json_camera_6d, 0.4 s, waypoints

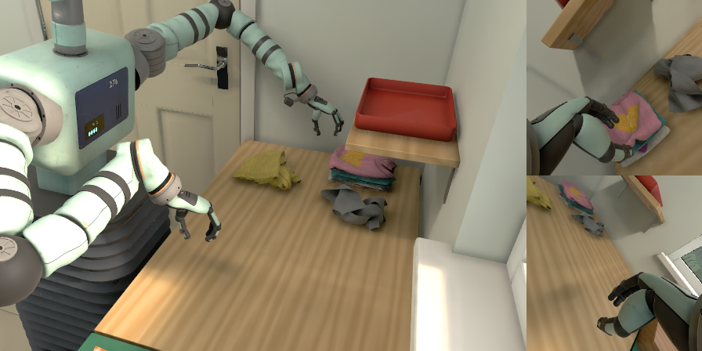R -133 119 898, -2 86 51, 100 -1 5, 30, tips 13 18 104, 18 61 105, 3 61 105. L 195 -133 1350, 12 87 48, -96 -2 26, 40, tips 13 -13 105, 18 -66 105, 3 -66 105. Base. Camera 723, 2 -85 -52
{"right": {"position": [-0.133, 0.119, 0.898], "rotation": [-0.047, -0.515, 0.856, 0.999, -0.006, 0.051], "gripper": 0.030, "thumb": [0.013, 0.018, 0.104], "index": [0.018, 0.061, 0.105], "middle": [0.003, 0.061, 0.105]}, "left": {"position": [0.195, -0.133, 1.350], "rotation": [-0.237, 0.499, -0.834, -0.964, -0.016, 0.265], "gripper": 0.040, "thumb": [0.013, -0.013, 0.105], "index": [0.018, -0.066, 0.105], "middle": [0.003, -0.066, 0.105]}, "base": [0.000, 0.000, 0.000]}

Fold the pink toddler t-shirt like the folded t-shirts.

{"right": {"position": [-0.133, 0.119, 0.898], "rotation": [-0.047, -0.514, 0.857, 0.999, -0.005, 0.051], "gripper": 0.030, "thumb": [0.012, 0.019, 0.104], "index": [0.018, 0.060, 0.105], "middle": [0.004, 0.060, 0.105]}, "left": {"position": [0.241, -0.069, 1.381], "rotation": [-0.297, 0.485, -0.823, -0.895, 0.159, 0.417], "gripper": 0.040, "thumb": [0.013, -0.013, 0.105], "index": [0.018, -0.066, 0.105], "middle": [0.003, -0.066, 0.105]}, "base": [0.000, 0.000, 0.000]}
